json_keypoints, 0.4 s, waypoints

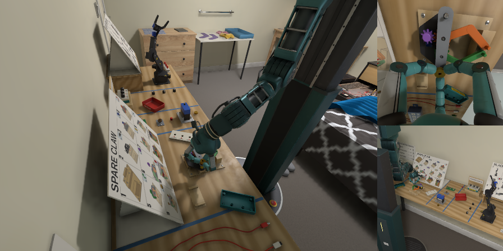R 474 75 53, 0 0 -100, -84 54 0, 18, tips 0 -17 135, 15 8 136, -15 9 135. Base. Camera 724 394 565, -38 -67 -64, -89 46 5
{"arm": {"points": [474.8, 74.5, 173.3, 490.1, 64.8, 53.2, 458.6, 85.2, 53.4], "thumb": [0.0, -17.4, 135.4], "index": [14.5, 8.4, 135.5], "middle": [-14.8, 8.5, 135.3]}, "base": [0.0, 0.0, 0.000]}

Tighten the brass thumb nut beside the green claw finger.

{"arm": {"points": [475.5, 75.1, 173.4, 477.5, 64.8, 53.3, 472.8, 86.7, 53.5], "thumb": [0.0, -13.4, 133.4], "index": [9.5, 5.4, 132.6], "middle": [-9.8, 5.5, 132.4]}}
